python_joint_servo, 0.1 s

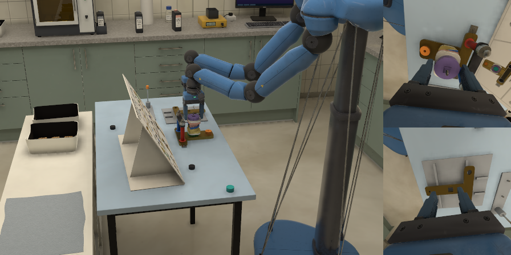R joints 10 30 76 0 -106 60, 600 -308 106, 0 0 -100, 94 34 0, 50. L joints -29 37 66 0 -102 -44, 572 -61 111, 0 0 -100, 96 29 0, 67. Torso joints 789. Base. Camera 427 2101 1065, 6 -90 -42, -100 -7 0
right.servo_j([0.177, 0.522, 1.331, 0.003, -1.855, 1.047])
right.gripper.move(0.050)
left.servo_j([-0.514, 0.640, 1.145, -0.004, -1.784, -0.762])
left.gripper.move(0.067)
torso.move(0.789)
base.move(0.000, 0.000, 0.000)

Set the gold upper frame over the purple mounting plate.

right.servo_j([0.177, 0.524, 1.330, 0.003, -1.855, 1.038])
left.servo_j([-0.515, 0.639, 1.151, -0.004, -1.790, -0.761])
base.move(0.000, 0.000, 0.001)
